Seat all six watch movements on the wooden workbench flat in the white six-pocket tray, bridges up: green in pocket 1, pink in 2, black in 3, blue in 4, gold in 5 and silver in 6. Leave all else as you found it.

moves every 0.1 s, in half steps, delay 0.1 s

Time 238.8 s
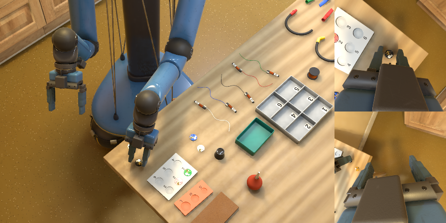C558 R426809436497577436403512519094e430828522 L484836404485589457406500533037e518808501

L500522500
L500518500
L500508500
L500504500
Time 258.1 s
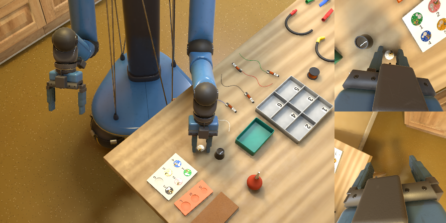C558 R426809436497577436403512519094e430828522 L537840418500594466400500501036e538818511

L500500500
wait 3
L500500500500500500495
hold
hold
L498490498
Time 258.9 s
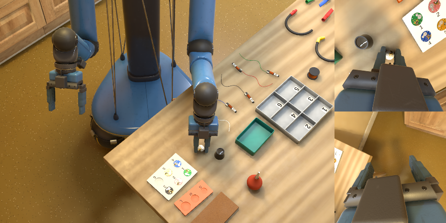C558 R426809436497577436403512519094e430828522 L537840418500594466400500501025e538818511

L493478493
L474472481502504500500
L455472467504508500500
L442478454506510501500
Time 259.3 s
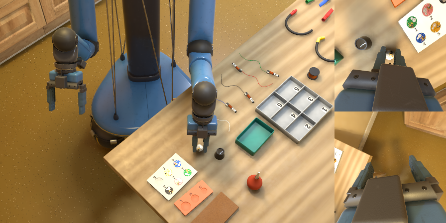C558 R426809436497577436403512519094e430828522 L534836416499594466400500503025e537816508

L431486445506512499500
L428492440506512499500
L428494440504512500500
L428498440504512500500
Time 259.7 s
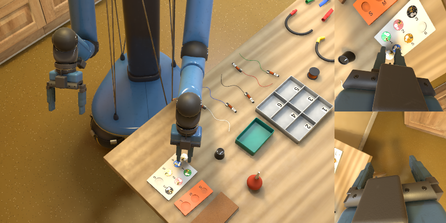C558 R426809436497577436403512519094e430828522 L520833404498596471401501511025e531805495

L429502443504512500500
L441508448504510500500
L456514457502508500500
L473514471500504500500
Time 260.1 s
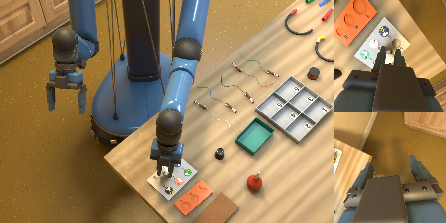C558 R426809436497577436403512519094e430828522 L505834392495597476402500519025e523790484

L488512483
L497510492
L500506498
hold
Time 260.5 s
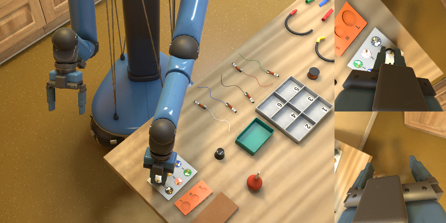C558 R426809436497577436403512519094e430828522 L501837387495597476402500521025e521782480

L500500500
hold
hold
L500502500
L500506498
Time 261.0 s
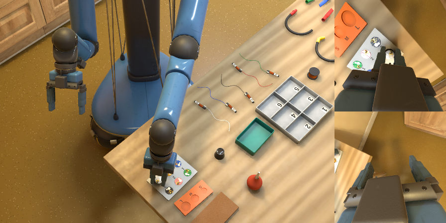C558 R426809436497577436403512519094e430828522 L501837387495597476402500521025e521782480

L500506498
L500504498
L500504498
L500502498500500500510
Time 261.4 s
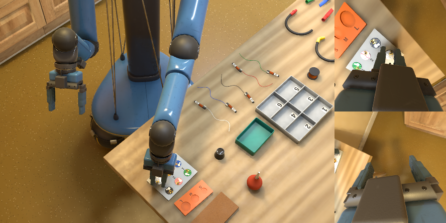C558 R426809436497577436403512519094e430828522 L501838387495597476402500521025e521781479

L500500500500500500507
hold
hold
hold
